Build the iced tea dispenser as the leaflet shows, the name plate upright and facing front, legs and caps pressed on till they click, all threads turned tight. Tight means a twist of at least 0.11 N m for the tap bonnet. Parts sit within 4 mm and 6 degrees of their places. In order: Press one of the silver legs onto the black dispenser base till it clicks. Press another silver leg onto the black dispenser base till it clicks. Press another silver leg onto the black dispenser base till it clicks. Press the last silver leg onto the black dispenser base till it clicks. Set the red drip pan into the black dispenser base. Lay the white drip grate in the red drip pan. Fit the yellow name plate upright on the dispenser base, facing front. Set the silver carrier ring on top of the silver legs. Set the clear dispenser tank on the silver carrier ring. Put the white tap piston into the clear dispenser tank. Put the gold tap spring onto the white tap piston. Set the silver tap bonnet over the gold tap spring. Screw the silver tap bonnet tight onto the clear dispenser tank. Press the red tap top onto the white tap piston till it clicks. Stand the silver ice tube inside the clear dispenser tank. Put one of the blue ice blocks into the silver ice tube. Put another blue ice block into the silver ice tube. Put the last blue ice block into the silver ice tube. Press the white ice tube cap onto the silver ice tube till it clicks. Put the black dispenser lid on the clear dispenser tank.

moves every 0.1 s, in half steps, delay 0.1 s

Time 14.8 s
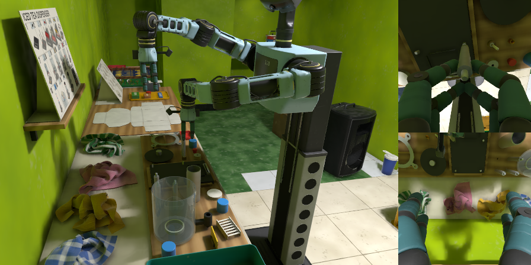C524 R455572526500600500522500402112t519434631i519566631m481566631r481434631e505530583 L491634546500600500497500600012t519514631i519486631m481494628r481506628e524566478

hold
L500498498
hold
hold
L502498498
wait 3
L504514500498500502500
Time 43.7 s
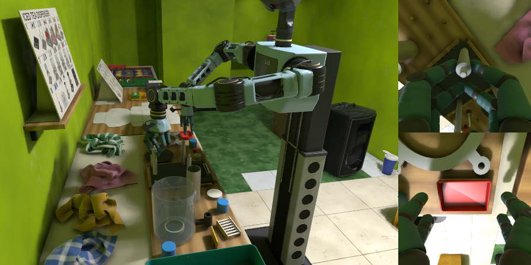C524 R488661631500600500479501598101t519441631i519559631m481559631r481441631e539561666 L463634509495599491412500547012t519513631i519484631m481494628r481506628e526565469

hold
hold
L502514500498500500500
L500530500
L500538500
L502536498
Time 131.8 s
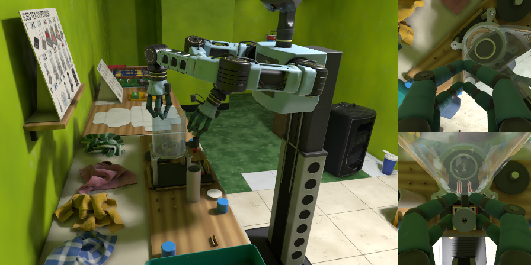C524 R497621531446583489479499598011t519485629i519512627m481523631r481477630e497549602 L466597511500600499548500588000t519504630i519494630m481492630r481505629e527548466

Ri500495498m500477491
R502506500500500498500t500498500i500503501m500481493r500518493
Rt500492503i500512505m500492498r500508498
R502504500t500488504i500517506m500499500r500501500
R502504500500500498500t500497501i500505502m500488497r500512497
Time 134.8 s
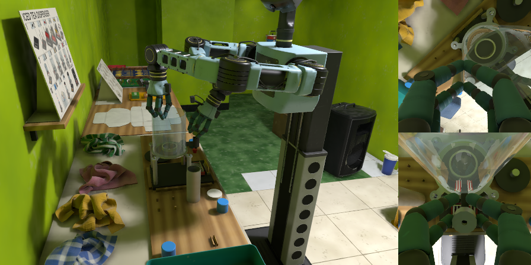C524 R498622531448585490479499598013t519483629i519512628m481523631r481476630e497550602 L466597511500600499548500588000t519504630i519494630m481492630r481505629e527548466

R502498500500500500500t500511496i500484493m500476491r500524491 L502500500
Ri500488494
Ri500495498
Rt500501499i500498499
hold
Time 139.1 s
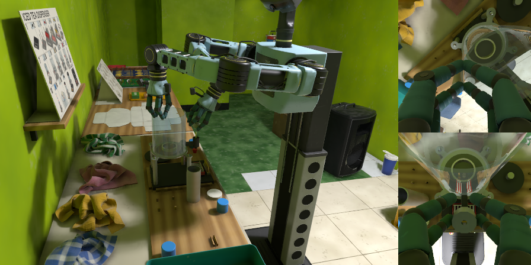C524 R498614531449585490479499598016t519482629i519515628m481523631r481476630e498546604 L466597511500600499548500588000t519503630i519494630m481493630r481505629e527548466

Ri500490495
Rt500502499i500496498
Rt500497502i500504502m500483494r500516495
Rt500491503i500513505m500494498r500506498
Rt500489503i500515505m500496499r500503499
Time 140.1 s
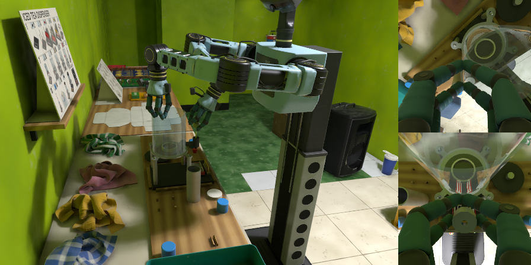C524 R498614531449585490479499598000t519490626i519504624m481522631r481477630e498546604 L466597511500600499548500588000t519503631i519493630m481493630r481505630e527548466

Rt500496502i500505502m500484495r500515495
Rt500490504i500514506m500495499r500505499
Ri500514505r500504499
Rt500500499i500501500m500485495r500515495
Rt500510495i500486493m500476490r500524490
Rt500510496r500524491
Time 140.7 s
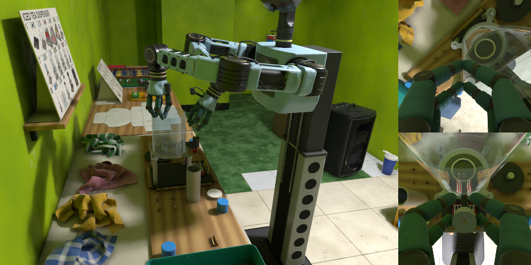C524 R498614531449585490479499598016t519482629i519514628m481523631r481476630e498546604 L466597511500600499548500588000t519503631i519493630m481493630r481505630e527548466

Ri500491496
Rt500501500i500498499
Rt500496502i500505503m500485495r500516495 Li500508497
Rt500490504i500514506m500495499r500505499
Ri500514505m500496499
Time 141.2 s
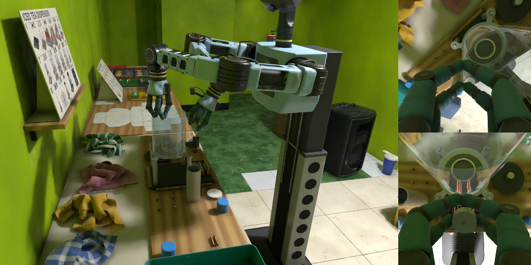C524 R498614531449585490479499598001t519488627i519506625m481523630r481477630e498546604 L466597511500600499548500588000t519503631i519493630m481493630r481505630e527548466

Rt500501500i500501500m500485495r500515495
Rt500510496i500486493m500476490r500524491
hold
Ri500491496
Rt500501499i500497499m500477491
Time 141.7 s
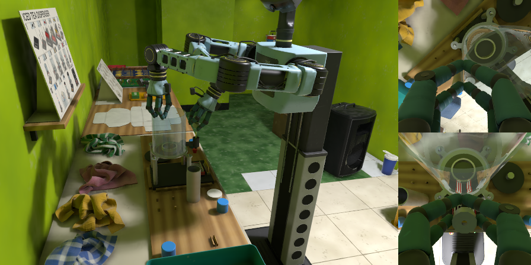C524 R498614531449585490479499598000t519490626i519504624m481522630r481477630e498546604 L466597511500600499548500588000t519503631i519494630m481493630r481505630e527548466

Rt500496502i500505503m500485495r500515495
Rt500490504i500514506m500495499r500505499
Ri500514505m500496499r500504499
Rt500500499i500501500m500485496r500515496
Rt500510496i500486494m500476491r500524491
Ri500485493
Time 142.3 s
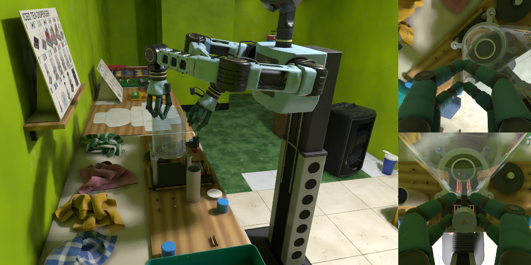C524 R498614531449585490479499598016t519482629i519514629m481523630r481477630e498546604 L466597511500600499548500588000t519503631i519494630m481493630r481505630e527548466

Ri500491496
Rt500501500i500498499m500478491r500522491
Rt500494502i500508503m500488496r500513496
Rt500488504i500517506m500498500r500502500
Rt500493502i500511504m500492498r500507498
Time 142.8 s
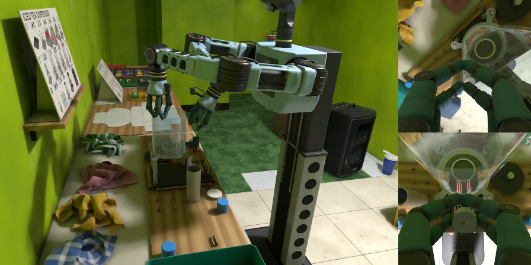C524 R498614531449585490479499598004t519487628i519507626m481523630r481477630e498546604 L466597511500600499548500588000t519503631i519494630m481493630r481505630e527548466

Rt500503499i500496498m500482494r500518494
Rt500511496i500484493m500476490r500524491
Ri500486494
Rt500505498i500493497r500523491
Rt500501500i500499500m500478492r500522492
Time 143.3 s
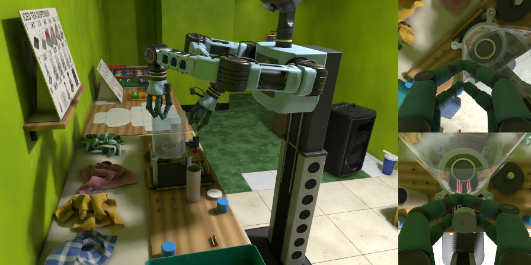C524 R498614531449585490479499598000t519490626i519503624m481522630r481477630e498546604 L466597511500600499548500588000t519503631i519494630m481493630r481505630e527548466

Rt500494502i500508503m500488496r500513496
Rt500488504i500517506m500498500r500502500
Rt500493502i500511504m500493498r500508498
Rt500504499i500496499m500482494r500518494
Rt500511495i500485493m500476490r500524490
Rt500509497m500476491
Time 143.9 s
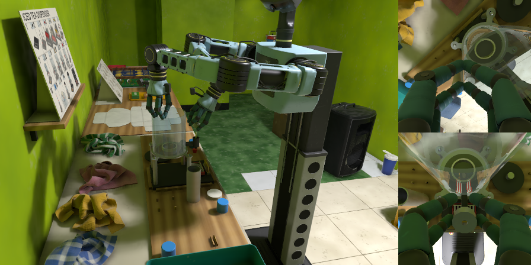C524 R498614531449585490479499598010t519485628i519511627m481523630r481477631e498546604 L466597511500600499548500588000t519504631i519493631m481493630r481505630e527548466

Ri500492496r500523491
Rt500500501i500498500m500478492r500522492
Rt500494502i500508503m500487496r500512496
Rt500488504i500517506m500498500r500502500
Rt500493502i500511504m500492498r500507498
Rt500504499i500496499m500482494r500518494
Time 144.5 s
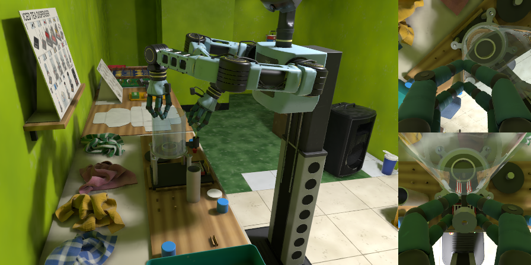C524 R498614531449585490479499598015t519482629i519513628m481524631r481476631e498546604 L466597511500600499548500588000t519504631i519493631m481493630r481505630e527548466

R502494500t500511495i500484493m500476490r500524490
R502480500t500509496m500476491r500524491
R502460500t500504498i500492496r500523491
R502434502t500501500i500499499m500478491r500522491
R502414502t500494502i500508503m500488496r500512496
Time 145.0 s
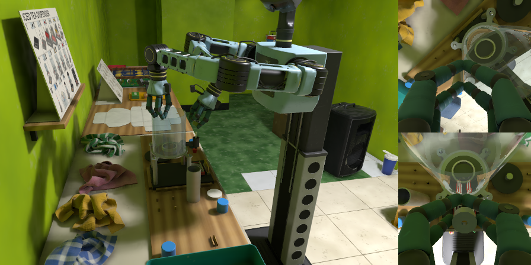C524 R498610531449585490479499598000t519490626i519503624m481522630r481477630e498545604 L466597511500600499548500588000t519504631i519494631m481493630r481505630e527548466

R500398504500498500500t500488504i500517506m500498499r500502499
R499392510500496498500t500493503i500511504m500492498r500507498
R493392521500490496500t500503499i500496499m500482494r500518494
R487406537503486492500t500511496i500485493m500476491r500524491
R479448556503482490500i500486494
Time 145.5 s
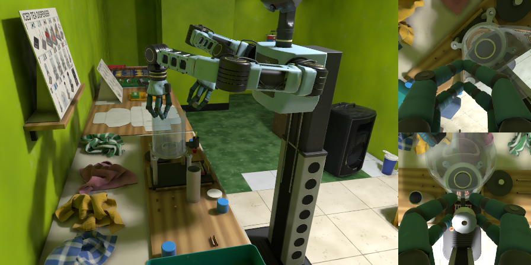C524 R497590533450586488476499597010t519485628i519511627m481523630r481477630e500537610 L466597511500600499548500588000t519503631i519494630m481493630r481505630e527548466

R473496571503480488500i500492496
R470542577503480488500t500501500i500499500m500478492r500522492
R471568575503480488500t500494502i500508504m500488496r500512496
R473582569503480488500t500488504i500517506m500498499r500502499e527550588
R474586567503480490500t500493503i500511504m500492498r500508498 Lm500507497
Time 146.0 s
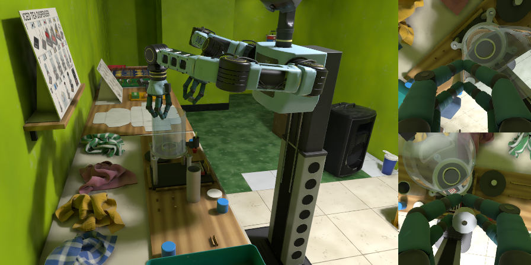C524 R492593546459590484463500593004t519487627i519507626m481523630r481477630e504540628 L466597512500600499548501588000t519503631i519494630m481493630r481505630e527548466

R476588566505480491500t500503499i500496498m500482494r500518494 Lt500495497i500509496m500508496r500493497
R476588566505480491500t500511496i500485493m500476491r500524491 Lt500494497i500510496m500509496r500492497
R476588566505480489500i500486494 Lt500495498i500507497m500506497r500495498
R476588566505478489500t500505498i500492497 Lt500495498i500508496m500508497r500494497
R476588566505478491500t500501500i500499500m500478492r500522492 Lt500494497i500510495m500509496r500492496
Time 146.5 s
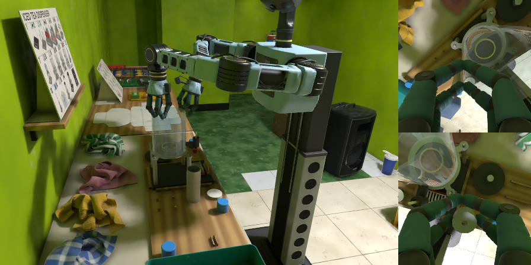C524 R487609558467593482451500587000t519490626i519504624m481522630r481477630e511550644 L466597512500600499548501588000t519504630i519494631m481493630r481505630e527548466

R474588565507480491500t500494502i500508503m500488496r500512496 Lt500495498i500507497m500507497r500495498
R476588566507480491500t500488504i500517506m500498500r500502500 Li500508496m500508496r500494497
R474588565507480491500t500493502i500511504m500492498r500508498 Lt500494497i500510496m500509496r500492497
R476588566507480491500t500504498i500496498m500482494r500518494 Lt500495498i500509497m500507497r500494498
R476588566507480491500t500511496i500485494m500476491r500524491e514514514 Lt500494497i500509496m500509496r500493497
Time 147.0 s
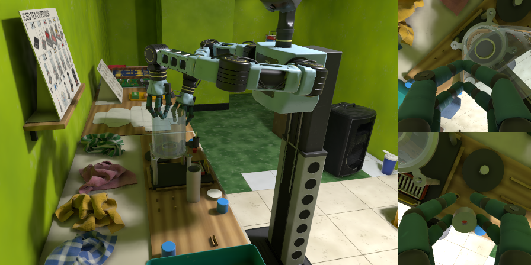C524 R482627571477596481439501579017t519481630i519515628m481523631r481476630e518557652 L466597512500600499548501588000t519503630i519494630m481493630r481505630e527548466

R476588564507480491500i500486494 Lt500493497i500511495m500510496r500491496
R477590560509480491500i500492497m500477491 Lt500495498i500508497m500506498r500495498
R477594556509480493500t500501500i500498499m500478491r500522492 Lt500495498i500508496m500508497r500494497
R480598550509480493500t500494502i500508503m500487496r500512496 Lt500494497i500510495m500509496r500492496
R485600540509480493500t500488504i500517506m500498500r500502500 Lt500495498i500508497m500507497r500494498
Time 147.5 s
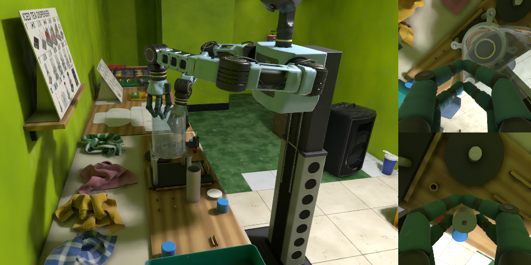C524 R476647584487598484428501569000t519490627i519504624m481522630r481477630e520561653 L466597512500600499548501588000t519503630i519494630m481493631r481505630e527548466

R488600531507482493500t500493502i500511504m500493498r500508498 Li500509496m500508496r500493497
R494592519504486497500t500503499i500496498m500482494r500518494 Lt500493497i500511495m500510495r500492496
R497580510t500511496i500485493m500476490r500524491 Lt500495498i500508497m500507497r500494498
R501560504 Li500509496m500508497r500493497
R502540500t500505498i500492497 Lt500494497i500510495m500509496r500492496
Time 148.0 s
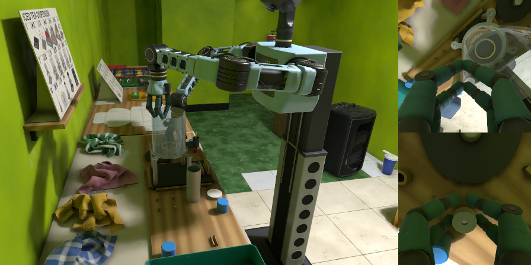C524 R474666590492599486421502561000t519489627i519505624m481522630r481477630e516567649 L466597512500600499548501588000t519503631i519493631m481493630r481505630e527548466

Rt500501500i500498500m500478492 Lt500495498i500508496m500507497r500494497
R502508498t500494502i500508504m500488496r500513496 Lt500495497i500509496m500509496r500493496
Rt500488504i500517506m500498500r500502500 Lt500494497i500511495m500510495r500492496
Rt500493502i500511504m500493498r500508498 Lt500495498i500509497m500507497r500494498
Rt500503499i500496498m500483494r500518494 Lt500495498i500509496m500508496r500493497
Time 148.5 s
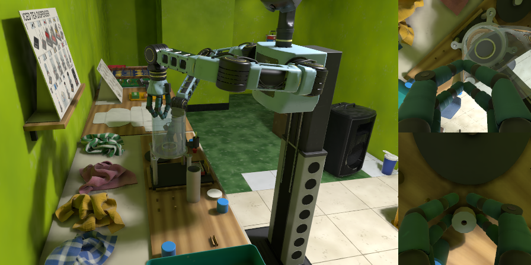C524 R474669590491599487421501561014t519482629i519513628m481523630r481476631e515569647 L466597512500600499548501588000t519503630i519494631m481493630r481505630e527548466

Rt500511496i500485493m500477491r500525490 Lt500494497i500511495m500510496r500492496
Lt500495498i500508496m500507497r500494497
Rt500505498i500492497 Lt500494497i500509495m500509496r500492496
Rt500501499i500498499 Lt500493497i500511495m500510496r500491496
Rt500496502i500506503m500486496r500515496 Lt500495498i500509497m500507497r500494498
Rt500489504i500515506m500496499r500504499 Li500508497
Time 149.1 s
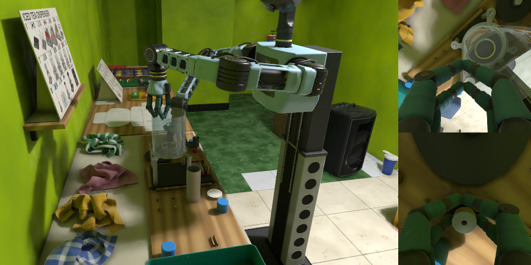C524 R474669590491599487421501561000t519490626i519504624m481522630r481477630e515569647 L466597512500600499548501588000t519503630i519494631m481493631r481505630e527548466

Ri500514505r500505499 Lt500495498i500510496m500509496r500493497
Rt500501500i500501500m500486496r500515495 Li500509496m500507497r500494497
Rt500511495i500486493m500477491r500525490 Lm500508497r500493497
Lt500494497i500510495m500509496r500492496
Rt500506497i500490495r500523491 Lt500495498i500509496m500507497r500494497
